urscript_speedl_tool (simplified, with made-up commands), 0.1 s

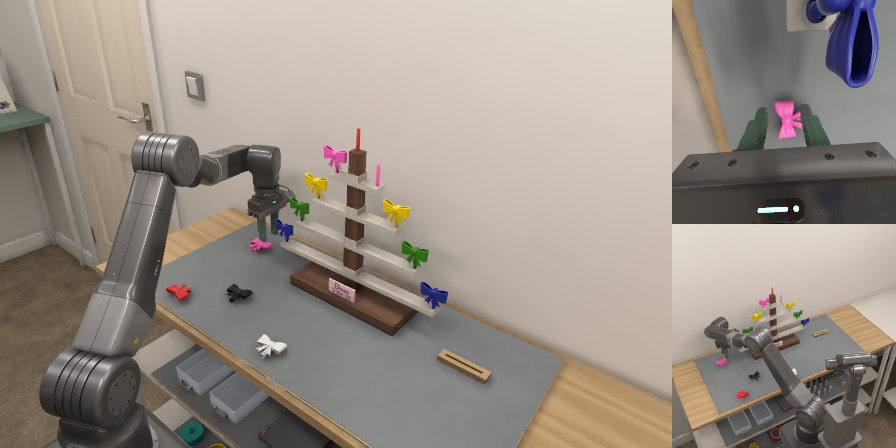R -180 703 1234, -1 100 -1, -57 -1 -82, 39. Base. Camera 773, 1 48 88, 100 -2 0

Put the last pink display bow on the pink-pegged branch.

speedl(in_tool([0.001, -0.003, 0.050, 0.00, 0.00, 0.00]), a=5)
rq_move(165)
set_base([0.000, 0.000, 0.00])
